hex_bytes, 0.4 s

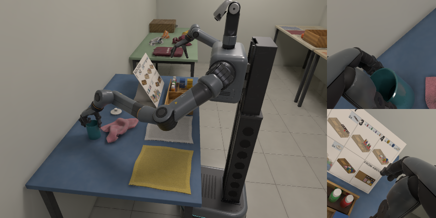R 120 524 1629, 0 100 0, -97 0 23, 96, tips 17 -13 122, 29 106 123, 6 107 125, -18 107 121. L -399 703 989, 0 100 1, 98 0 -20, 64, tips 17 -7 124, 27 -90 127, 6 -87 125, -13 -40 59. Base. Camera 789, 0 52 85, 100 1 0

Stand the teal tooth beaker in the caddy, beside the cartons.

8008008008008008000008008008008008008008008008008008008008018097028008008007BE8008008008008008008008008007FF7F37F5800800800
